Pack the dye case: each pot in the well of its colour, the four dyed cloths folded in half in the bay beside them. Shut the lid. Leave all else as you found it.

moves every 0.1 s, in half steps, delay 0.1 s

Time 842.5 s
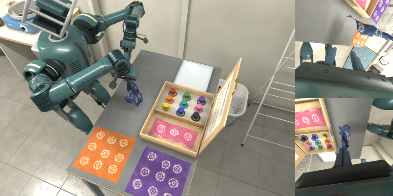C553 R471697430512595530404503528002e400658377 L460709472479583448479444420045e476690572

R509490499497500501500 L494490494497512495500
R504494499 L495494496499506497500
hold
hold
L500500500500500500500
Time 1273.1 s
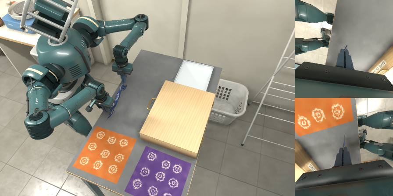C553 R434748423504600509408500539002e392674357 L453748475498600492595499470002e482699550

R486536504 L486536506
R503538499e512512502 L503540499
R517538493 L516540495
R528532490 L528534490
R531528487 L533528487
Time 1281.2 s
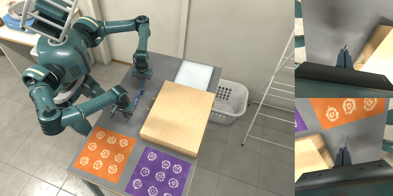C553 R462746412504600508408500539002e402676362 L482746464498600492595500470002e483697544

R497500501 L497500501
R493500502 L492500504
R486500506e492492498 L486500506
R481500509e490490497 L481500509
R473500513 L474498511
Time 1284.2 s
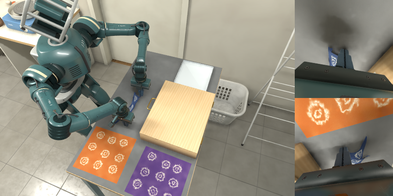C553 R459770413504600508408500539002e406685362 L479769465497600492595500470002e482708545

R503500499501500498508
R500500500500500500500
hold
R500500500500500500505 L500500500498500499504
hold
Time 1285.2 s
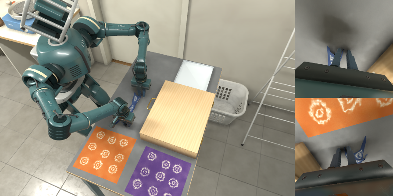C553 R460770413504600508408501538018e406686362 L479770465498600492595499470018e482708545

R497486497505500497500 L501486504495504503500
R496480499508500496500 L497480503492506504500
R493478502509500497500 L493476502491508503500
R490478505509500497500 L491476501491508503500
R492480506509500497500 L491480501491508503500
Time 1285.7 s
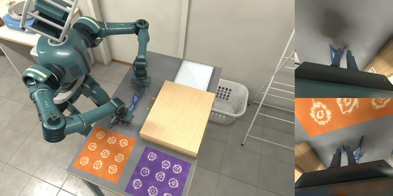C553 R458765413507599515408500539018e402685359 L478765466495599486594499465018e481707549

R494482506508500496500 L491484501492506504500
R496488505505500497500 L494488500495504503500
R497494503504500499500 L496494501
L498498499497502501500
hold
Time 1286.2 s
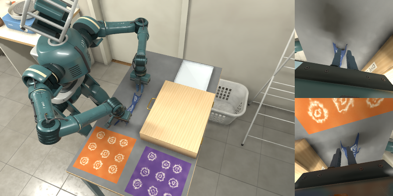C553 R457762414509597520408500539018e397685357 L477761466492598481592500461018e481706552

R500500500 L500500500500500500500
hold
R500500500500500500513 L498500499500500500507
R501500503
R501500504503502499500 L497500497497498501500
R503500511505504497500 L495500490495498503500
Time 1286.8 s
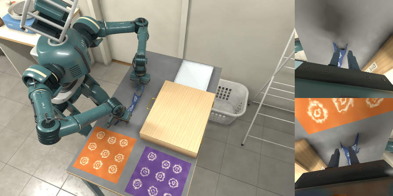C553 R457762414509597520408500539032e397685357 L476761466492598480592500460025e480707553

R503500516508506496500 L494500486491498503500
R506500523511508493500e498500499 L491500482488496505500e499500504
R506500527513510492500 L488500479488496505500
R505500531513510492500 L486500477486496504500
R505500531515510492500 L485502474484496505500
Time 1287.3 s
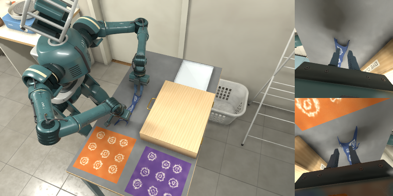C553 R458762419515595528410501544031e397686357 L474761462489595472593500463025e480707553

R506500533515510492500 L485502474483496507500
R507500531515510492500 L484500476484496505500
R507500531513508492500 L484500476486496506500
R505502531513508493500 L486502477488496505500
R505508525 L489508480
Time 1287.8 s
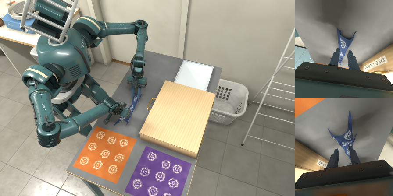C553 R460762428525589538415501552031e396689356 L470762455486590458594499466025e479711554

R505512518 L492512487
R503514511 L496514492
R501512504 L499512497
R500510500 L500508500
L500506500
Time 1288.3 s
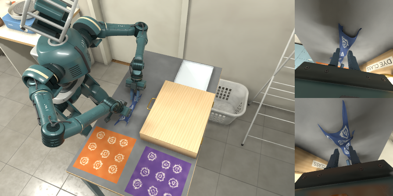C553 R460764432526588540416501554031e399691357 L468764452485588455595499467025e479714552

R500502500
hold
hold
R501502498500498500497 L499502502500500500496
R500504494500496500500 L501506503500502500500
R499508496500494500500 L501510503
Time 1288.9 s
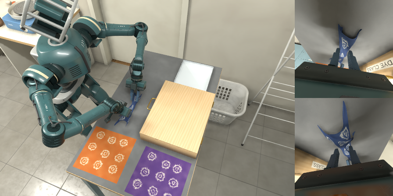C553 R461765432526588540416501554028e399692357 L468765452485588455595499467024e479714552

R499512497500492500500 L502512501500502500500
R500514500500492500500 L500512500500502500500
R500514500 L500512500
R500510500 L500508500
L500504500
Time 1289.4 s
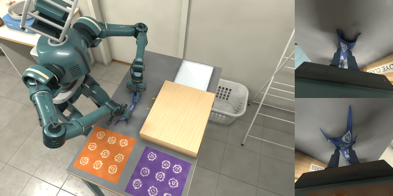C553 R461768431524588542413501549028e399694357 L469768452484588456594499466021e479716552

R500502500 L500504500
hold
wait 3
R500504500 L500506500
R500508500 L500512500
R500512500 L500518500
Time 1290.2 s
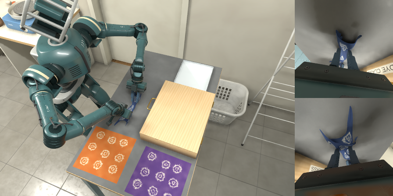C553 R460769431524588542413501549028e399694357 L469769452485588455594499466021e479716552

R500518500 L499524502
R500524500 L499530502
R500530500 L500534500
R500534500 L500538500503502503500
R500536500 L500540500
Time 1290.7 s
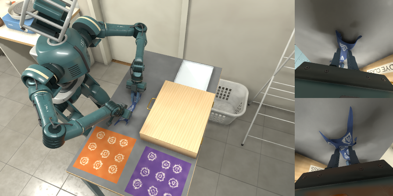C553 R460770431525587542413501549028e399695357 L469769452485588454594498466021e478716553

R500538500
L500542500
R500540500
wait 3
R500540500499498504500
R500540500500496506500
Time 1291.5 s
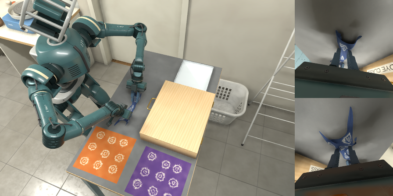C553 R460770431525587543413501549028e399695357 L469769452485587454594498465021e478716553

R500540500500498508500
hold
R500542500 L500544500506500502500
hold
hold
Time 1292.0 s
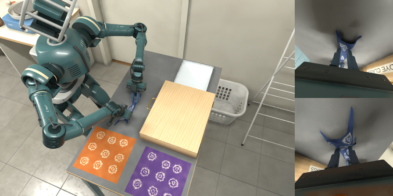C553 R461770431524587544412500548028e399695357 L469769452485587453594498465021e478716553

hold
hold
hold
R498542499498498506500 L499544502508498500500
R498544499496496507506 L499544502510498501507
L499546502
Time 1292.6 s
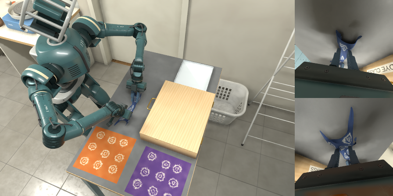C553 R460770431524587543412500547028e399695357 L469769452486588454594497466021e478716553

R497542497498494506512 L499546504506500502514
R495544496498494506500
R494544494498496508510 L489546509508502502510
R494544494496496507500 L491548510
R489544495496494507510 L485548514510504503511
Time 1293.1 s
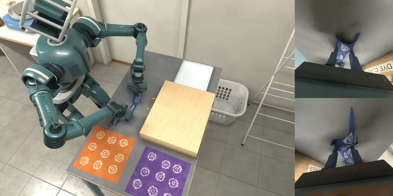C553 R461770431522587544410500544043e400696357 L471769452487588454594496467038e479716552

R490544493
R483546495495494509509 L483550516511502504511
R483546493493496508500 L482550517512502502500
R483546493493496508508 L482550517510504501509
R484546491 L482550517510504501500
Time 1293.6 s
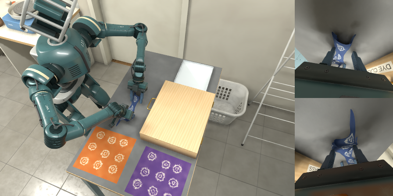C553 R462770431521587544409501541056e400696357 L471769452486588455594497467052e479716552

R481546492493496508505 L482552517510504501506
hold
L485550516511504499500
hold
L485552516
hold
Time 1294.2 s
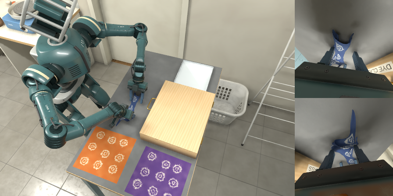C553 R461770430520587545408500540060e400696357 L471769452486588455594498466058e479716552

R484548491
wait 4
L488552513
L490552512
L493552508
L496550507
L496550507
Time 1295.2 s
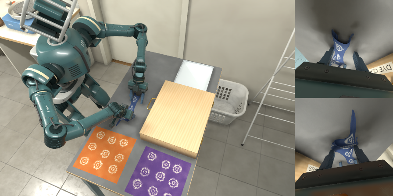C553 R461770430520587545408501540060e400696357 L471769452484588456594499465060e479716552

L496546507
L496542507
L496532507
L496520507
L496508505
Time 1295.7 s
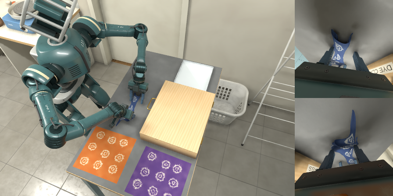C553 R461770430520587545408500540060e400696357 L471769452484589457594500465061e479716551

L496496505
L499486502
L503480497501500498460
L503488497
L499498497
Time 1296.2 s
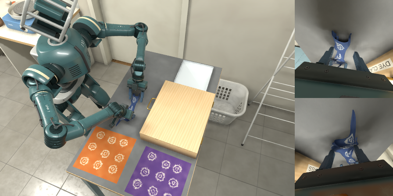C553 R461770430520587544408500540061e400696357 L470766453485590459594499465057e479714551

L496504499502502501500
L494504500502504501500
L493504502
L493504502501502503500
L494504500501502503500
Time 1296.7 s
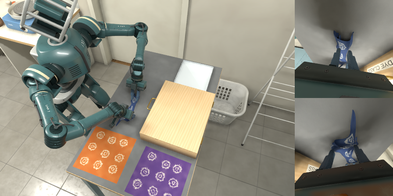C553 R461770430520587544408500540061e400696357 L469765454485590460593499463022e479714551

L494504500
L496504499502502501500
L498504499
L501504498
hold
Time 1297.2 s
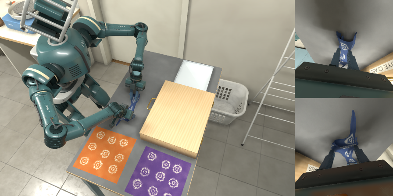C553 R461770430520587545408500540061e400696357 L467766454483590461592500462022e479714551

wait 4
L504504495
hold
hold
hold
L502504494497498501503
L501504490496494501500
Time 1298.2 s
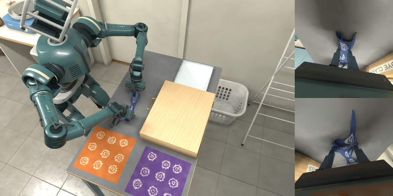C553 R461770430520587545408500540061e400696357 L467766454483590461592500462022e479714550

L500510492494492500500
L500514494494492500500
L501514496
L503512499499498502500
hold
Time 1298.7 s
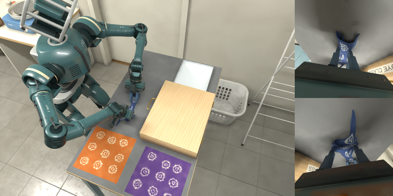C553 R461770430520587544408500540061e400696357 L467768452485588456594499467025e479716552

hold
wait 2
L503508499
L503514499
L503520499
L503526499
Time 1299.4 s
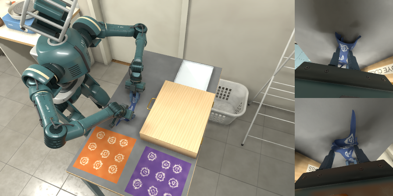C553 R461770430520587544408500540061e400696357 L467769452485588455595499467025e478717552

L503532499
L503536499
L503540499
L501542498
L501544498
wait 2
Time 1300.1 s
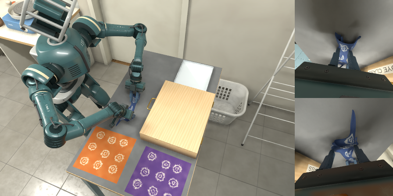C553 R461770430520587544408501540061e400696358 L467769452485587454594498467025e478717553

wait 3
L503544499508498500500
L503544499509498499500
L505544497
L507544498506498500505
L511544499
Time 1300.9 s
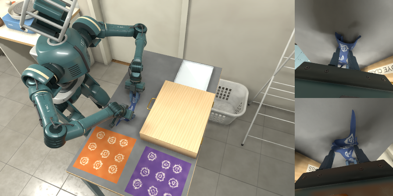C553 R461770430520587544408501540061e400696357 L467769452486588455595498467025e478717552

L513544498506498500509
L513544498
L513544500506498500507
L515544500
L510546501506498502505
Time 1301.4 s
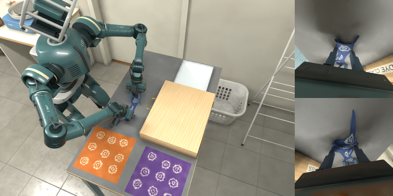C553 R461770430520587545408500540061e400696357 L469769452486588455595499468040e479717551

L514546502
L514544502504498499507
L516546503
L511546504507498498504
hold
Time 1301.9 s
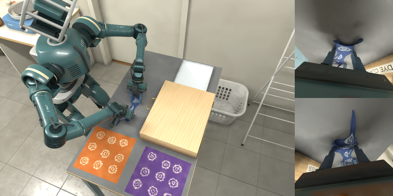C553 R461770430520587544408501540061e400696357 L470769451486588454595499468049e478717552

L511546504509498499504
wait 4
L509548505
hold
hold
hold
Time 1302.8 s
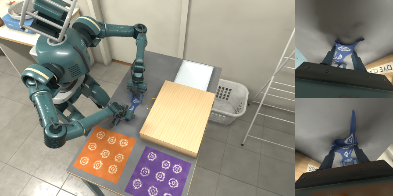C553 R461770430520587545408501540061e400696358 L470769451486588454595499469051e478717551

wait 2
R484548491493498510500
R484550491490498512500 L511548505
R485550489490498512500 L513548506509498499500
R485552487492498512500 L513548506509500499504
R486552485 L516550509
R487552481495500511506 L517550512509500499508
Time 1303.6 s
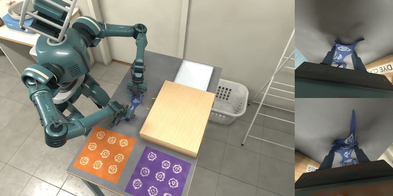C553 R461770430518588543408500539062e401695358 L470769451486588455595499468052e479717551

R488552479 L519550512509500499500
R489552476492500512509 L512550516511504497505
R489552474 L515550519513504493500
R492552472490502512508 L512552521513504493505
R492552470 L516552522513504493500
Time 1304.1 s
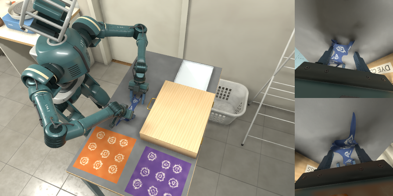C553 R461770430518588543407500537068e400696358 L472769451484588455594500467065e479717551

R494552471490502512508 L514554523514504494505
R495550469 L515554526515504492500
R497550470490502512509 L515554526515504492506
R497550470 L517556526517504493500
R497550470490504512508 L516556524515504492506
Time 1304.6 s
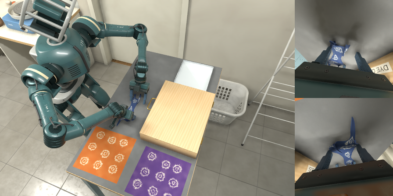C553 R460770428517589542407500536077e400695358 L473769452484588456594500466076e479717551

L516556524
R496550472492504512507 L511556524
hold
hold
hold
